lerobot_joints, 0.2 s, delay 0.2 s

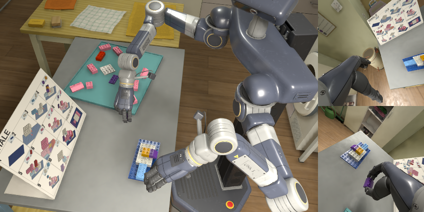R joints 30 91 -101 88 107 -44 -26, 485 -3 86, 0 0 -100, 24 97 -1, 26, tips 15 25 124, 24 66 125, 7 66 125, -10 42 56, -22 41 51. L joints 89 81 -48 108 84 -97 13, 391 405 281, 0 0 -100, -100 0 0, 96, tips 15 12 123, 21 -106 124, 4 -106 125, -13 -107 122, -28 -104 102. Torso joints 547. Base. Camera 508 794 1034, -13 -66 -74, -99 13 5
{"right_j1.pos": 29.8, "right_j2.pos": 90.6, "right_j3.pos": -101.4, "right_j4.pos": 87.7, "right_j5.pos": 106.7, "right_j6.pos": -44.3, "right_j7.pos": -26.1, "right_grip.pos": 27, "right_thumb_x.pos": 14.5, "right_thumb_y.pos": 25.4, "right_thumb_z.pos": 123.9, "right_index_x.pos": 24.2, "right_index_y.pos": 66.0, "right_index_z.pos": 125.2, "right_middle_x.pos": 6.9, "right_middle_y.pos": 66.5, "right_middle_z.pos": 125.0, "right_ring_x.pos": -10.0, "right_ring_y.pos": 42.0, "right_ring_z.pos": 56.2, "right_little_x.pos": -21.7, "right_little_y.pos": 41.2, "right_little_z.pos": 50.8, "left_j1.pos": 89.3, "left_j2.pos": 81.2, "left_j3.pos": -48.1, "left_j4.pos": 108.3, "left_j5.pos": 84.4, "left_j6.pos": -96.6, "left_j7.pos": 13.0, "left_grip.pos": 100, "left_thumb_x.pos": 15.1, "left_thumb_y.pos": 12.0, "left_thumb_z.pos": 123.1, "left_index_x.pos": 21.1, "left_index_y.pos": -105.7, "left_index_z.pos": 124.2, "left_middle_x.pos": 4.0, "left_middle_y.pos": -106.2, "left_middle_z.pos": 125.3, "left_ring_x.pos": -12.5, "left_ring_y.pos": -106.9, "left_ring_z.pos": 121.5, "left_little_x.pos": -28.1, "left_little_y.pos": -104.4, "left_little_z.pos": 102.2, "t1.pos": 546.7, "forward.pos": 0.0, "left.pos": 0.0, "turn_left.pos": 0.0}

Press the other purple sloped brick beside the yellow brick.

{"right_j1.pos": 13.7, "right_j2.pos": 94.4, "right_j3.pos": -105.7, "right_j4.pos": 85.5, "right_j5.pos": 97.6, "right_j6.pos": -37.8, "right_j7.pos": -3.5, "right_grip.pos": 12, "right_thumb_x.pos": 16.5, "right_thumb_y.pos": 50.4, "right_thumb_z.pos": 115.9, "right_index_x.pos": 21.6, "right_index_y.pos": 52.7, "right_index_z.pos": 121.4, "right_middle_x.pos": 6.0, "right_middle_y.pos": 54.5, "right_middle_z.pos": 120.1, "right_ring_x.pos": -10.5, "right_ring_y.pos": 41.5, "right_ring_z.pos": 56.8, "right_little_x.pos": -21.3, "right_little_y.pos": 41.2, "right_little_z.pos": 50.7, "left_j1.pos": 89.6, "left_j2.pos": 80.6, "left_j3.pos": -48.6, "left_j4.pos": 108.7, "left_j5.pos": 84.0, "left_j6.pos": -96.3, "left_j7.pos": 12.8, "left_grip.pos": 100, "left_thumb_x.pos": 15.1, "left_thumb_y.pos": 12.0, "left_thumb_z.pos": 123.1, "left_index_x.pos": 21.1, "left_index_y.pos": -105.7, "left_index_z.pos": 124.2, "left_middle_x.pos": 4.0, "left_middle_y.pos": -106.2, "left_middle_z.pos": 125.3, "left_ring_x.pos": -12.5, "left_ring_y.pos": -106.9, "left_ring_z.pos": 121.5, "left_little_x.pos": -28.1, "left_little_y.pos": -104.4, "left_little_z.pos": 102.2, "t1.pos": 550.5, "forward.pos": 0.0, "left.pos": 0.0, "turn_left.pos": 0.0}
